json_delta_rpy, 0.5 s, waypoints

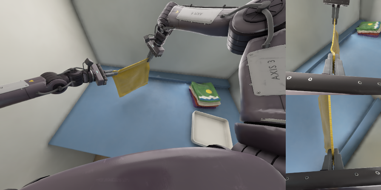R 687 -136 315, 16 34 -93, 88 38 29, 3. L 597 82 309, 45 -82 -34, -88 -36 -29, 3. Base. Camera 131 -10 689, 58 -10 -81, -16 -99 0

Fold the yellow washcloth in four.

{"right": {"position": {"x": -0.5, "y": -3.0, "z": 0.8}, "rotation": {"roll": 0.0, "pitch": -0.1, "yaw": -0.3}}, "left": {"position": {"x": -0.7, "y": 0.9, "z": -0.2}, "rotation": {"roll": 0.5, "pitch": 0.0, "yaw": 0.3}, "grip": 0.04}}
